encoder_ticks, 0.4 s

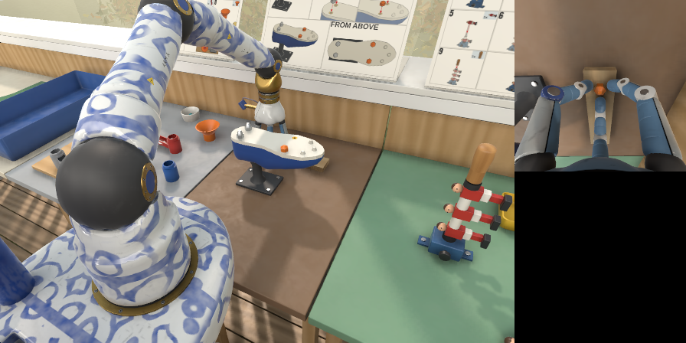R joints -28 65 -35 73 41 54 15, 624 83 31, 0 2 -100, 86 -52 -1, 25, tips 0 -21 146, 18 10 146, -17 10 146. Torso joints 580. Base. Camera -114 -328 589, 67 42 -61, 49 -87 -7
1734,2792,1653,2883,2516,2660,2222,25,0,-21,146,18,10,146,-17,10,146,580,0,0,2048

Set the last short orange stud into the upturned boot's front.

1734,2793,1654,2882,2517,2660,2222,13,0,-14,146,12,7,146,-11,7,146,579,0,0,2048
